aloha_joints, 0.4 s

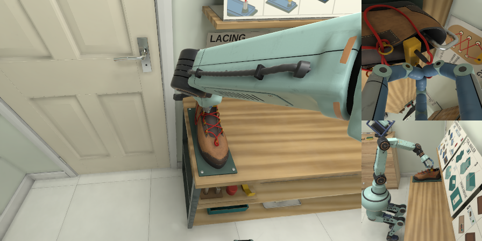R joints -26 -3 107 -60 53 91, 519 53 969, 59 -41 -69, 58 -38 72, 1, tips 0 -5 130, 9 4 133, -9 4 134. Torso joints 60. Base. Head -5 46. Camera 91 203 1305, 70 -6 -72, -8 -100 0
[-0.448, -0.057, 1.874, -1.045, 0.927, 1.590, 0.01, 0.000, -0.005, 0.130, 0.009, 0.004, 0.133, -0.009, 0.004, 0.134, 0.060, 0.000, 0.000, 0.000, -0.082, 0.799]

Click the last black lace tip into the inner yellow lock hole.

[-0.451, -0.048, 1.863, -1.037, 0.943, 1.573, 0.02, 0.000, 0.005, 0.122, -0.010, -0.006, 0.116, 0.011, -0.006, 0.116, 0.060, 0.000, 0.000, 0.000, -0.085, 0.799]
